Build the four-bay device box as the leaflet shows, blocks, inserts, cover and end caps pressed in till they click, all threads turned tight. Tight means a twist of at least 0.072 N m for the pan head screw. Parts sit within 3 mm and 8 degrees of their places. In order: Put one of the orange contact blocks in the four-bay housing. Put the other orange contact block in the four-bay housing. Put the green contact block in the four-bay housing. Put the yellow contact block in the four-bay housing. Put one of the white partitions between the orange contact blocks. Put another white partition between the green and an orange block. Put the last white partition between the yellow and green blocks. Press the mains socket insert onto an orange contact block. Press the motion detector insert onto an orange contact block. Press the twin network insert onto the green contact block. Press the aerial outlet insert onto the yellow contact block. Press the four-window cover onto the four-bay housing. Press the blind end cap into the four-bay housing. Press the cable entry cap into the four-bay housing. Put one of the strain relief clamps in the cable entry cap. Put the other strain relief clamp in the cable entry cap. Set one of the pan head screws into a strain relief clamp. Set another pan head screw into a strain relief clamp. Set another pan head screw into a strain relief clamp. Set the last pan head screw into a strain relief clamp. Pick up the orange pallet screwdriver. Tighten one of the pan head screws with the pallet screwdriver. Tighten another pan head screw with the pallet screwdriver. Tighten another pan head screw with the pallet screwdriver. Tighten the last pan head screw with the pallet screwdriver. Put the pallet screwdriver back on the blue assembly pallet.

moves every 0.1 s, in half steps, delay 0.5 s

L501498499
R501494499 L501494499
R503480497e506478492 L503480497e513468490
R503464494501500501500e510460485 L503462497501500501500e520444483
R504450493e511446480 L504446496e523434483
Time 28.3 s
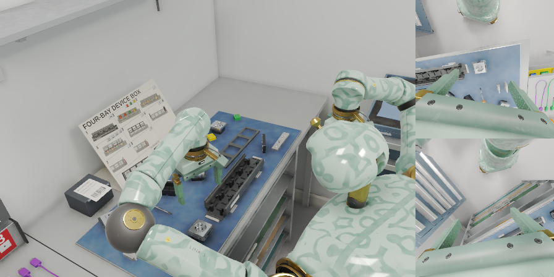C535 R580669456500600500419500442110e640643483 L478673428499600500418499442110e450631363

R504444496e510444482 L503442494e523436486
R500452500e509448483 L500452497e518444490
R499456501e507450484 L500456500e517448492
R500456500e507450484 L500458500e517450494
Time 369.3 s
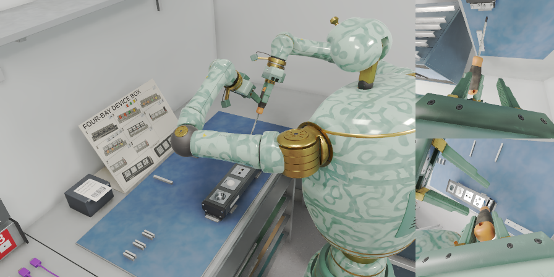C535 R537669545460584463482532593032e628643566 L527666544549574545433500574055e470649457

hold
hold
hold
L510514507
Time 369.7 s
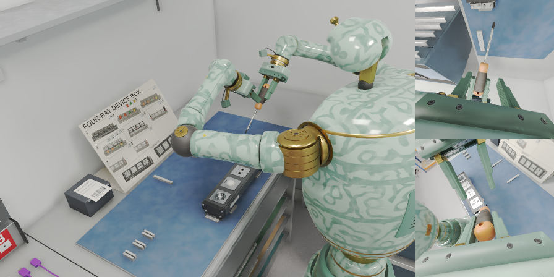C535 R537668552450573453437506577032e633648567 L527666544550574545433500574055e470649457

L518528516e508506517
L527540524e513518521
L530544527e517522526
L525536523
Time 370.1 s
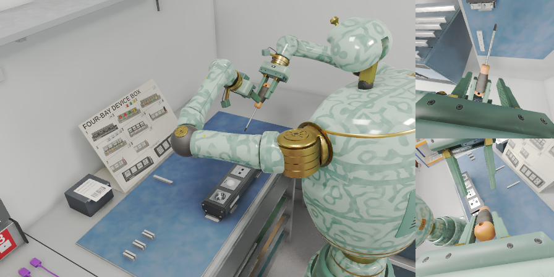C535 R537668553449571452432500573032e634649567 L527666544550574545433500574055e470649457

L517526514
L508512506
hold
hold
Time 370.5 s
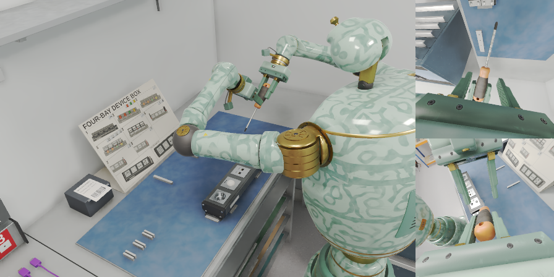C535 R537668553449571452432500573032e634649567 L530671547550574545433500574055e472651460

hold
hold
L501498499500500500460
L501498499500500500460
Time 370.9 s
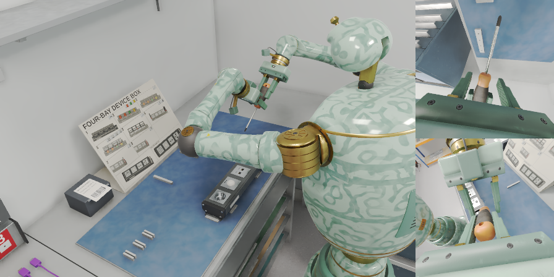C535 R537668553449571452432500573032e634649567 L534677550550574545433500574055e474654463

L501500499500500500460
L500500500500500500490
L500500500500500500490
L500498500500500500490
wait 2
